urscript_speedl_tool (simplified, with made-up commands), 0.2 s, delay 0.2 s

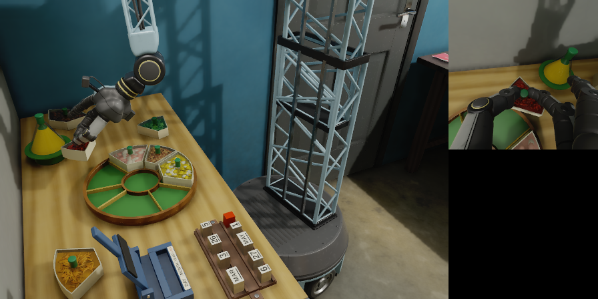R -398 564 904, -74 65 -19, -24 1 97, 10, tips 0 -16 175, 30 94 176, 0 17 177, -30 99 175. Camera 1525, 0 56 83, 100 0 0

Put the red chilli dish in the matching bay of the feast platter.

speedl(in_tool([-0.079, -0.139, -0.063, -0.72, 0.00, 0.60]), a=5)
rq_move(255)
set_thumb([0.000, 0.000, 0.000])
set_index([0.000, 0.000, 0.000])
set_middle([0.000, 0.000, 0.000])
set_ring([0.000, 0.000, 0.000])
